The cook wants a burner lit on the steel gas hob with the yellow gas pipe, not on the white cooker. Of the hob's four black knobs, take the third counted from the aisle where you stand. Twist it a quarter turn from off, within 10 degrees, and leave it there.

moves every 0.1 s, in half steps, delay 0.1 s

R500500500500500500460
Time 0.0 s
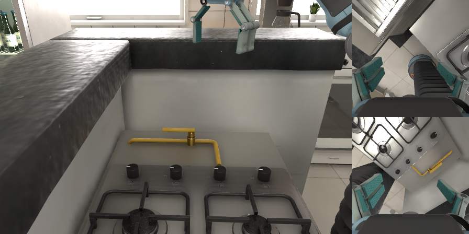C527 R522531404500600500433500575120e569479442 L583588240500600500434500575120e625550278

R494516500500502500460
R485542500500506500460
R475568500500510500460
R469586500500514500471
R465594499500514500500
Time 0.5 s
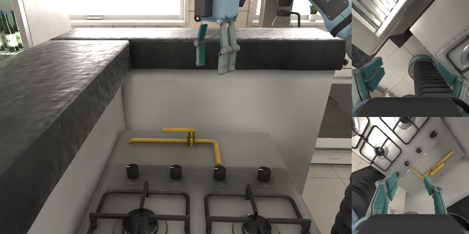C527 R519542404501600500437500578061e565484443 L583588240500600500434500575120e625550278

R465598499499514502500
R465598499499516502500
R465596499499516502500
R465598501501516502500
R465596499501514504500
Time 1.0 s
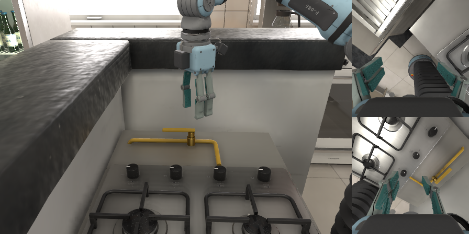C527 R509569404502600500449501586057e554495441 L583588240500600500434500575120e625550278

R463598499499514504500
R463594499499514504500
R467586502499514504500
R473572501499512504500
R480548499499508504500
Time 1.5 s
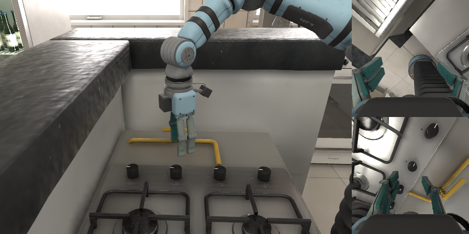C527 R500593404502600500461500592057e544502429 L583588240500600500434500575120e625550278

R488526499
R494510500499502504500
hold
hold
hold
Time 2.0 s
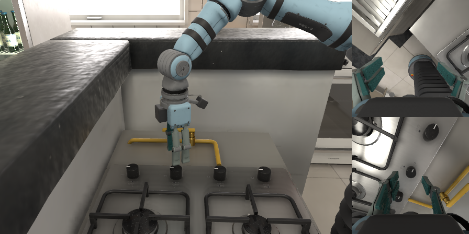C527 R498599404500600500464500593057e541505425 L583588240500600500434500575120e625550278

R500504500
R500528500
R500550500
R500556500
R498550499
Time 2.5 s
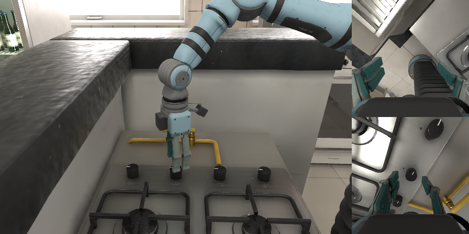C527 R498606404500600500464500593057e540508422 L583588240500600500434500575120e625550278

R500538500
R500526500
R500516500
R500508500
hold
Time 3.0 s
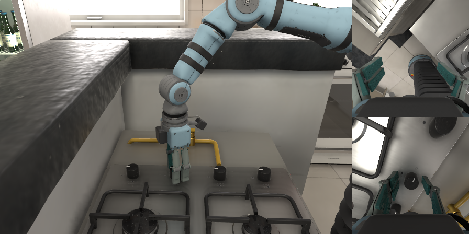C527 R498614403500600500464500593057e537513418 L583588240500600500434500575120e625550278

hold
R500500500
R500500500500498500466
hold
hold
hold
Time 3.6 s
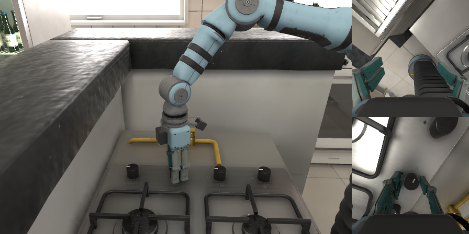C527 R498614404500600500463500593039e537513417 L583588240500600500434500575120e625550278

hold
hold
R503500497500508500500
R503500497498544499500
R503500497498582499500
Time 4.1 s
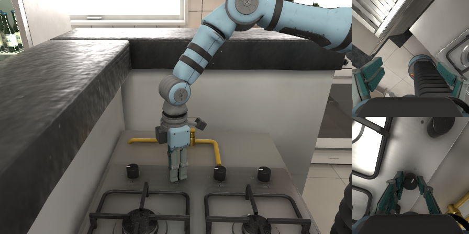C527 R498614404500600500468500595035e537513418 L583588241500600500434500575120e625550278

R503500495498600499500
R502500494498604499500
R502500494498606499500
R502500492498604501500
R502500492499604502500
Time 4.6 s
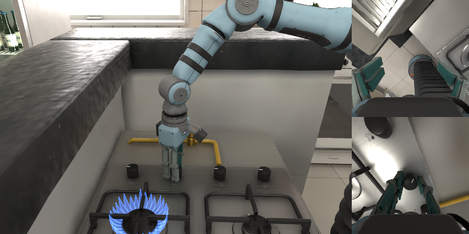C527 R498614405500600500556500583035e537513418 L583588241500600500434500575120e625550278

R500500492498598499500
R500500492498562499500
hold
R499500489498504501500
hold
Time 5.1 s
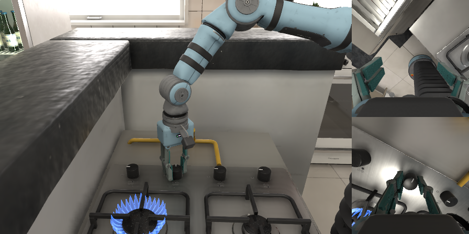C527 R498614405500600501591500541035e537513418 L583588241500600500434500575120e625550278

hold
R499500489498500501521
hold
hold
hold
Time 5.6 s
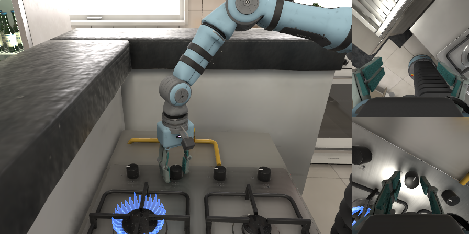C527 R498614403500600501591500541055e537513417 L583588240500600500433500575120e626550278

R501496504498502499500
R502480507
R503460503
R504438499
R509422498
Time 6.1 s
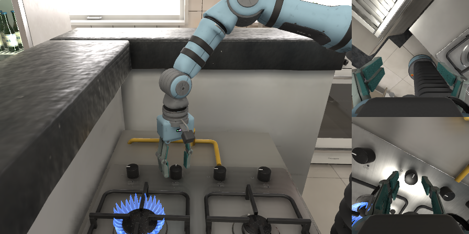C527 R498609404499600499592501540056e538511421 L582588241500600500434500575120e625549279

R513420497
R517426498
R515444500
R511464499
R508484500
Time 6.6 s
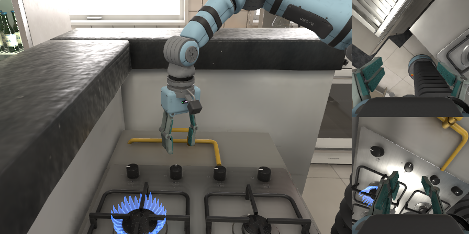C527 R501591403499600499592501540056e545502431 L583588241500600500434500575120e625549278

hold
hold
R500498500
hold
hold
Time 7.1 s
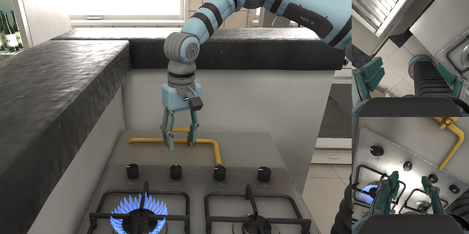C527 R502589403500600500592500540056e545501432 L583588240500600500434500575120e625550278

hold
hold
hold
hold
hold
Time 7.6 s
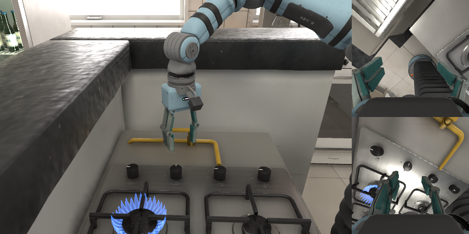C527 R502589403500600500592500540056e545501432 L583588240500600500434500575120e625550278

hold
hold
hold
hold
hold
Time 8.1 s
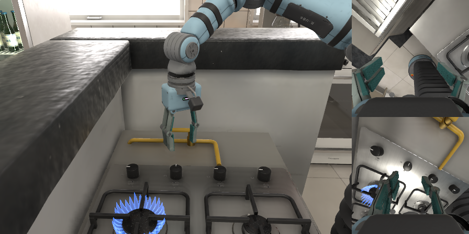C527 R502589403500600500592500540056e545501432 L583588240500600500434500575120e625550278

done
